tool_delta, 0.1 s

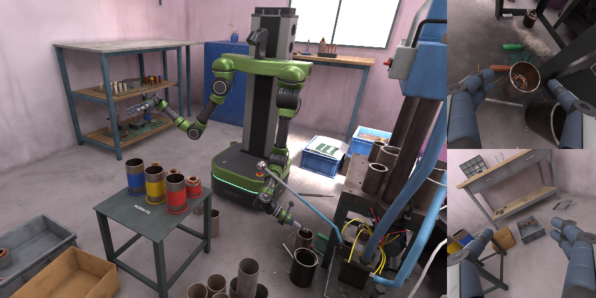R -532 513 1506, -62 14 -77, -71 31 63, 95, tips 0 -57 146, 12 56 147, -12 56 147. L 419 926 997, 75 65 15, 41 -27 -87, 89, tips 0 54 146, 12 -52 147, -12 -52 147. Base. Camera 1119, 2 45 89, 100 -4 0

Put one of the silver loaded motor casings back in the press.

R500500500500500500501t500500500i500500500m500500500 L460488483480532516501t500500500i500500500m500500500 B500500500
